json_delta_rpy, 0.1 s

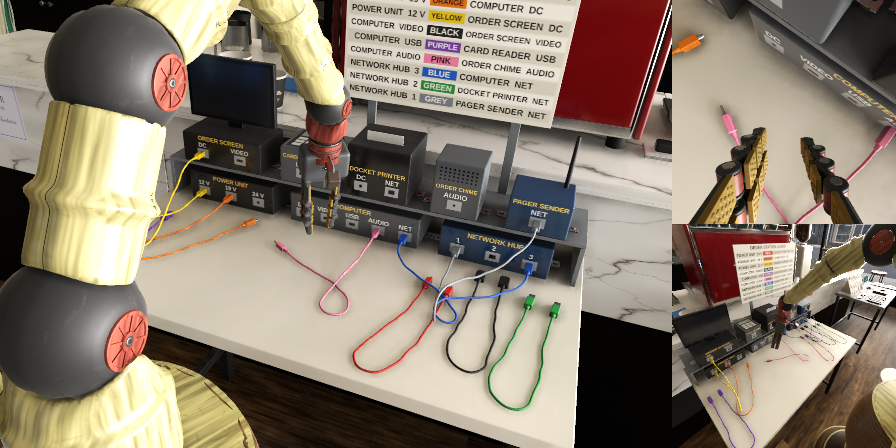R 641 316 81, 10 16 -98, 87 -49 1, 36. Base. Camera -83 -434 682, 62 60 -51, 71 -70 3

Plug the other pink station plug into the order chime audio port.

{"arm": {"position": {"x": -8.1, "y": 6.9, "z": -1.0}, "rotation": {"roll": -0.2, "pitch": -0.1, "yaw": 3.7}}}
